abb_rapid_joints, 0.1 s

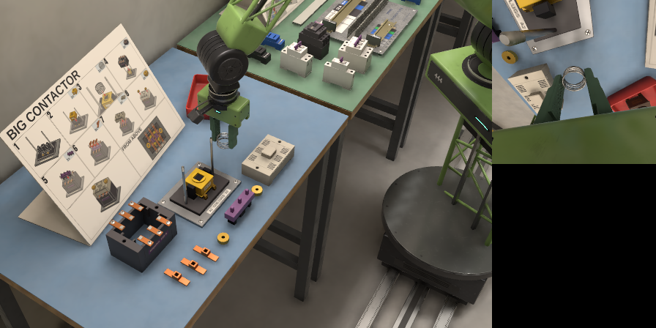R joints -3 40 103 0 36 -35, 853 43 60, 0 0 -100, 61 -79 0, 36. Torso joints 630. Base. Camera 1154 1017 1024, -24 -66 -71, -94 34 1
MoveAbsJ [-3.1,40.5,103.1,-0.1,36.4,-34.8], vmax, fine, tool0;
g_MoveTo 36.0;
Set_torso [629.5];
Set_base [0.0,0.0,0.0];

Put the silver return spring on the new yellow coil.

MoveAbsJ [-3.8,38.1,99.8,-0.1,42.1,-34.1], vmax, fine, tool0;
g_MoveTo 31.7;
Set_base [0.0,-0.1,0.0];
